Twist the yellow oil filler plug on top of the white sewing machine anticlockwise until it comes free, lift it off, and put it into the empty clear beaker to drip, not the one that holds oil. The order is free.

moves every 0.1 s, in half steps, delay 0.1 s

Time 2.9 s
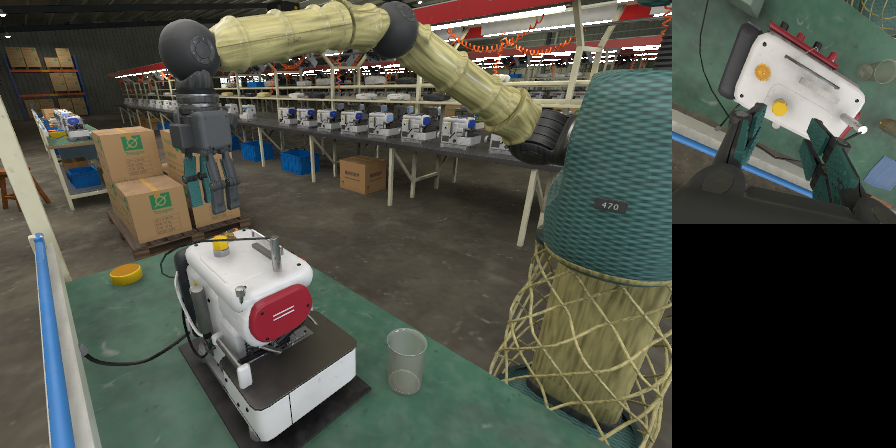C522 R445547394499600499580500440055e535474475

R496514500502514501500e521484455
R497506501499506502500e512492479
hold
hold
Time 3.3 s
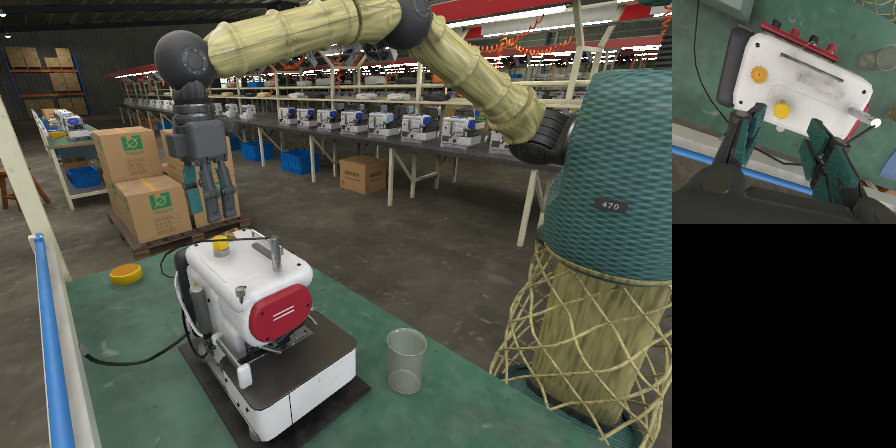C522 R444550394500600500571500430055e539470464

hold
R503500499
R502502501500500500497
R500518504
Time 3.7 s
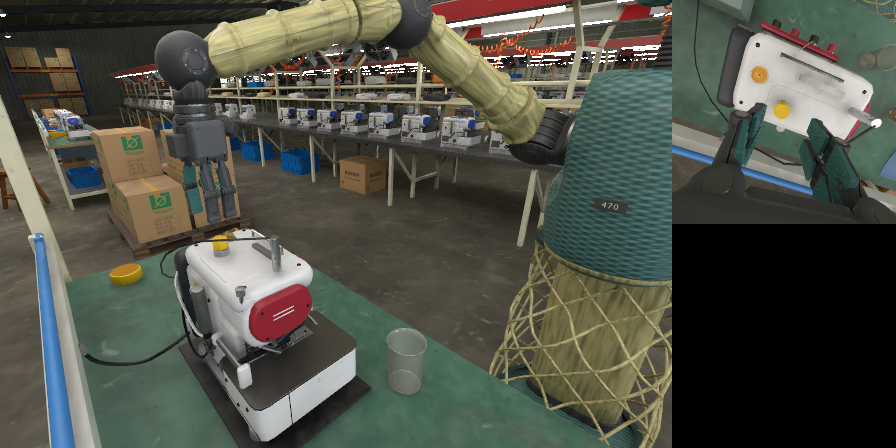C522 R444550394500600500572500430055e539470464

R500540509500500500493
R500558509
R502564505500500500494
R502552501e493512490
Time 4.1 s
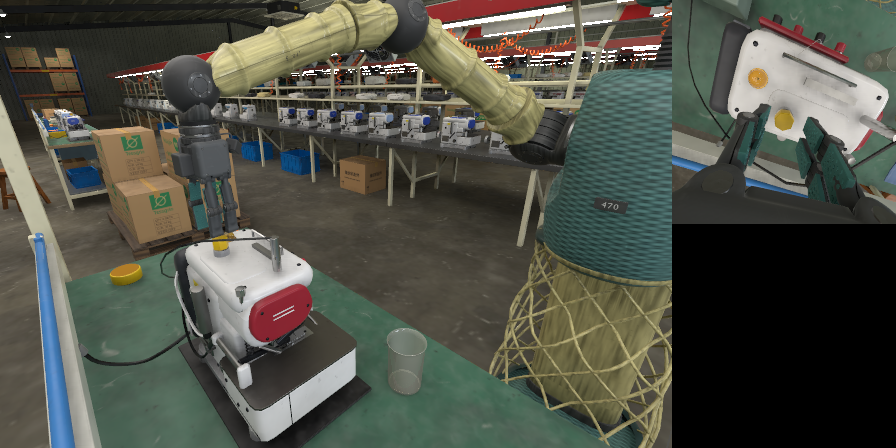C522 R443560396500600500571500430042e538472465

R503534499
R504514497
R502504501
hold
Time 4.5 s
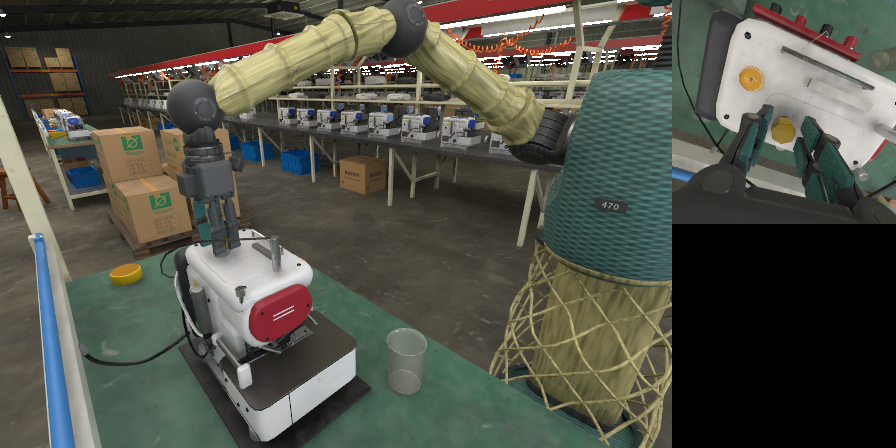C522 R444567396500600500572500430039e537474464

R500498500500500500461
R501498498
hold
hold
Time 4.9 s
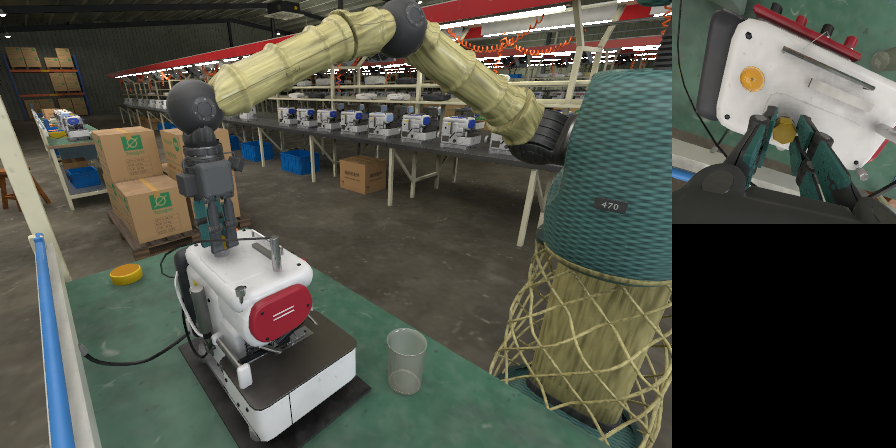C522 R444567396500600500571499430026e537474464

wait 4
R503498499
hold
hold
R503498499500482500500
R503498499500462500500
R503498499500440500500e483516532
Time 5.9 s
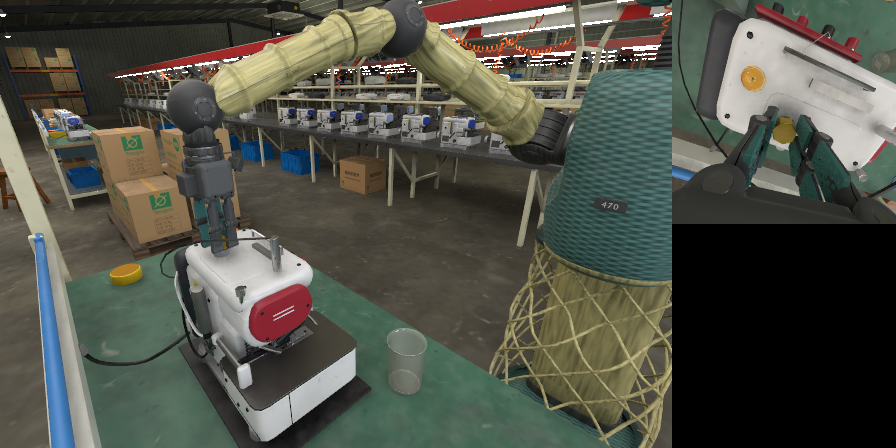C522 R444567396500600500575500434026e537474465

R502498501502422501500
R502498501500408500500
R502498501500402500500
R502498501500400500500
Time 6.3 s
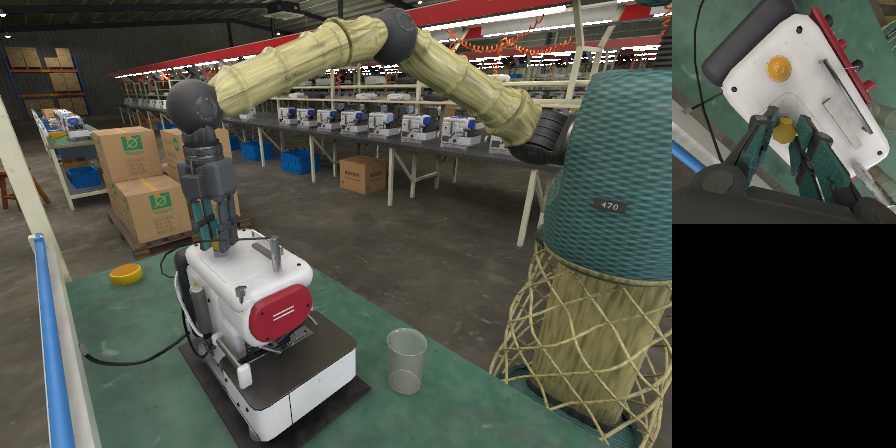C522 R444567396500600500599500484026e533478471

R502498501500398500500
R502498501499398502500
R502498501499400502500
R500498500500398500500
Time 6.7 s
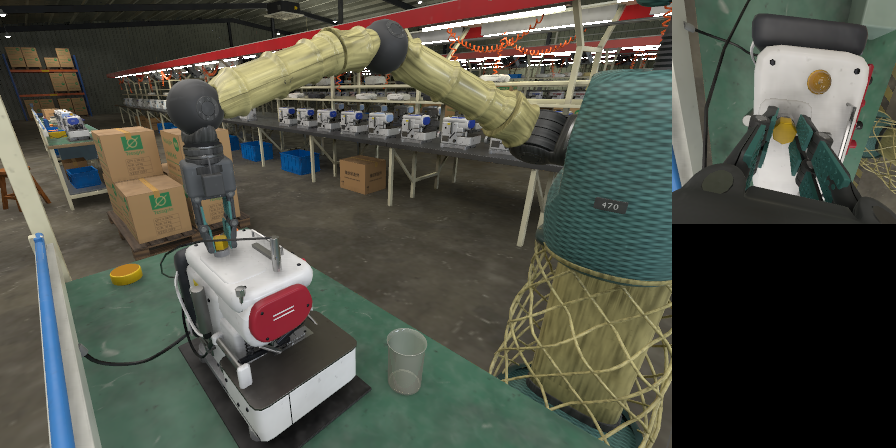C522 R444567396500600500582500557026e529482477

R500498500500398500500
R500498500499398502500
R500498500499400502500
R500498500500400500500
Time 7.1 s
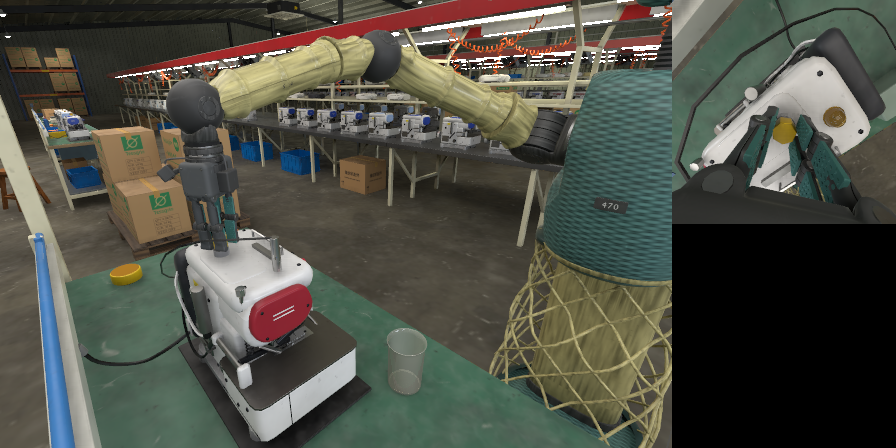C522 R444566396500600500518500598026e526487481

R500496500500398500500
R500496500499398502500
R500496500499398502500e493512510
R500496500500398500500
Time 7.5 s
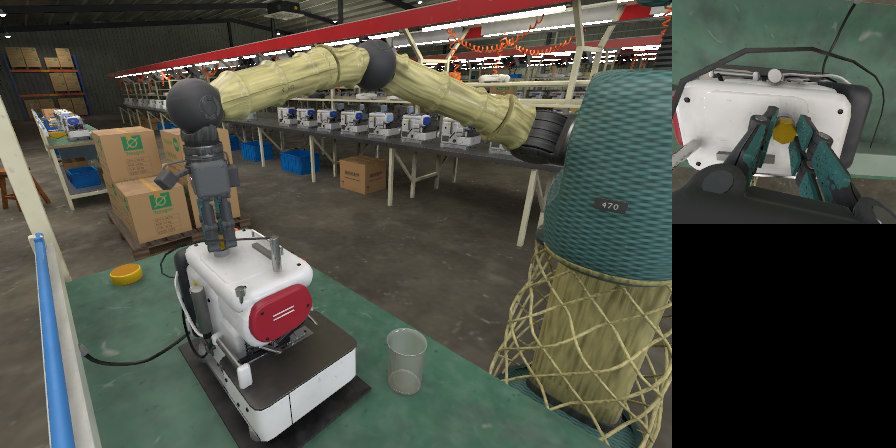C522 R444566396500600500444500583026e524492484

R501496498500400500500
R501496498500400500500
R501496498499398502500
R501496498500398500500
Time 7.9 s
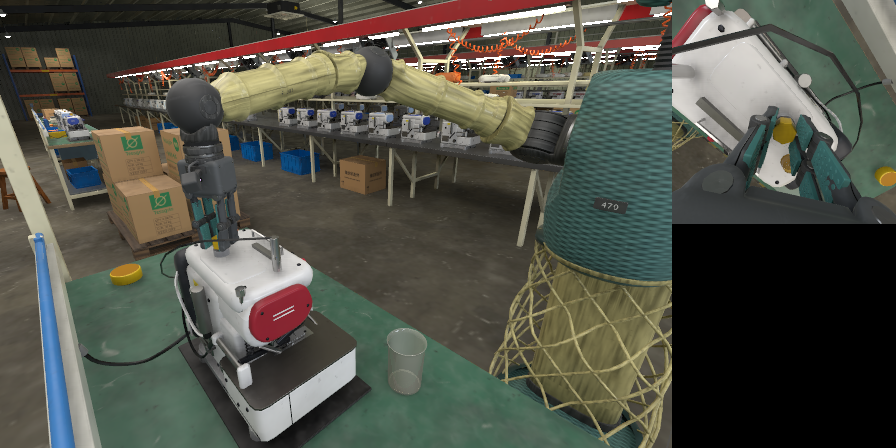C522 R444566396500600500402500520026e523495486

R501496498500398500500
R503496499499398502500
R503496499500398500500
R503496499500398500500
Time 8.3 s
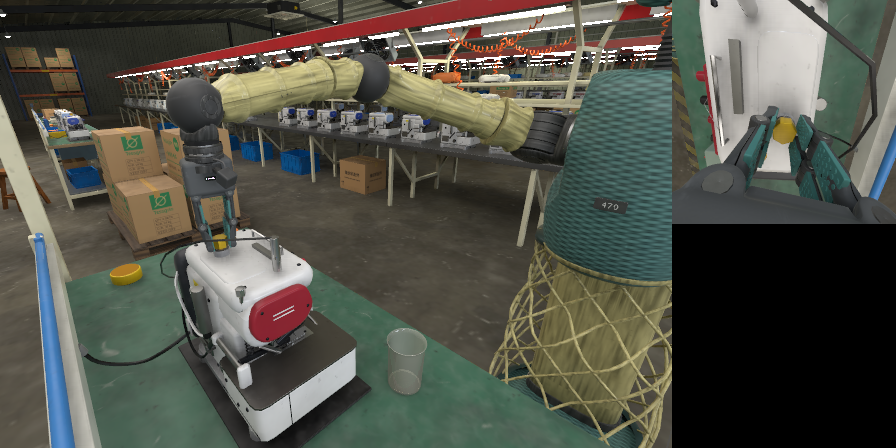C522 R444566396500600500416500446026e521499488

R503496499500398500500
R503496499500400500500
R503494499500400500500e497508505
R504494500500398500500
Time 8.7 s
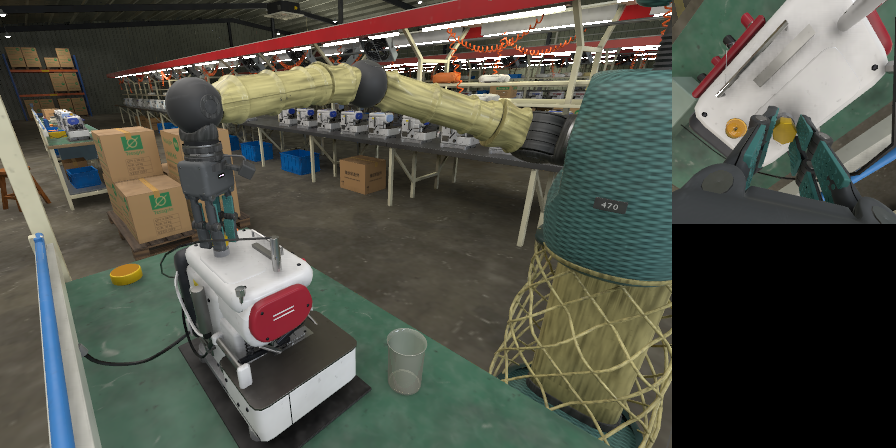C522 R444566396500600500478500402026e520502489

R504494502500400500500
R504496502500408500500
R504494502500422500500
R504494502500448500500
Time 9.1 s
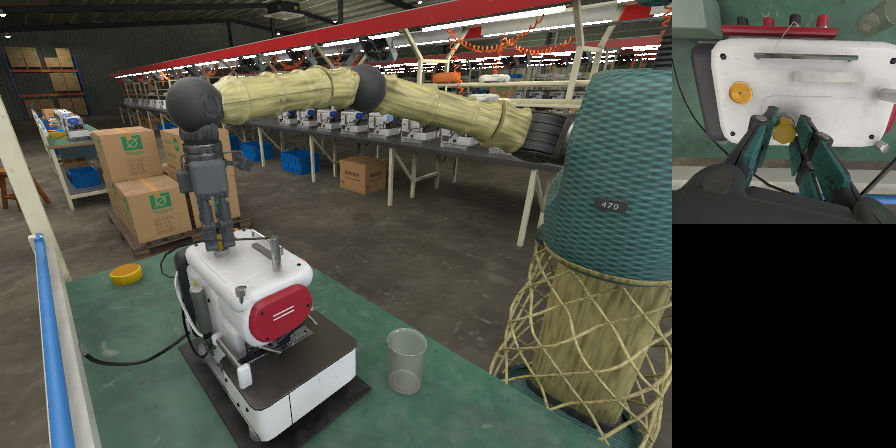C522 R444566396500600500550500414026e519504490

R504494502500474500500
R505492498500486500500
R509494491501486498500e490538498
R508492493501486498500e482578505
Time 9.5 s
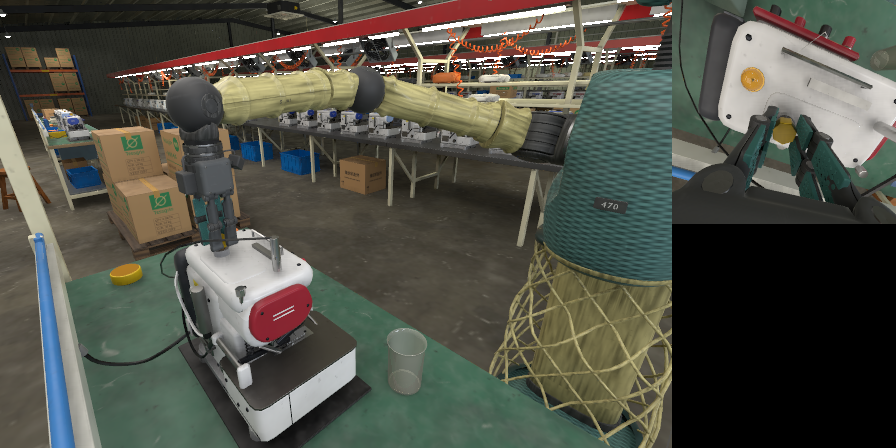C522 R444565396500600500572500430026e519505490

R500498504500492500500e480590510
R493502510500498500500e489554508
Re497518501
hold
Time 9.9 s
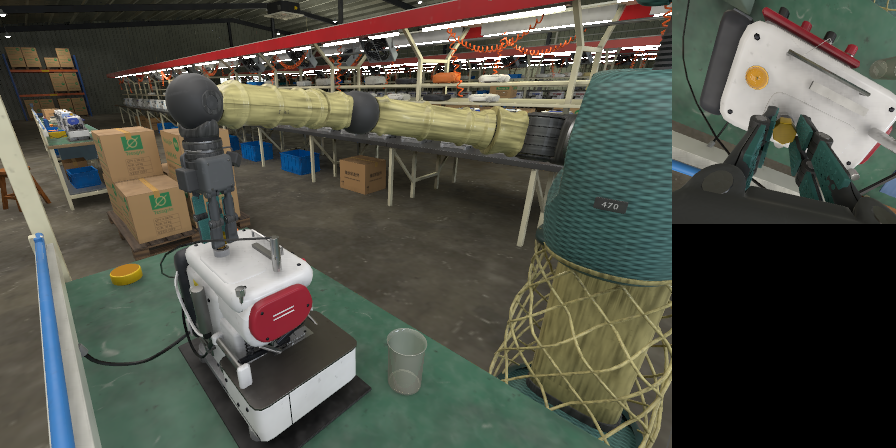C522 R443564396500600500577500436026e516520492

hold
R503492499
R502486501e500504500
R503478499e498504495
